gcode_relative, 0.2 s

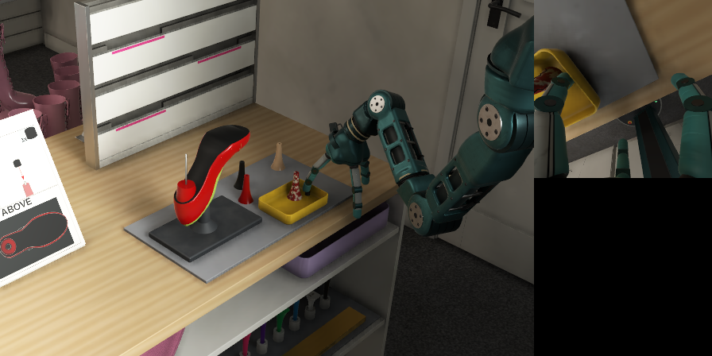R 451 -259 934, 0 0 -100, -97 -23 0, 148, tips 0 -85 153, 73 42 152, -73 42 153. Base. Camera -67 1321 1955, 35 -78 -52, -90 -44 5

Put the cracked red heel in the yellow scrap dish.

G91 G1 X-4.5 Y3.6 Z0.1
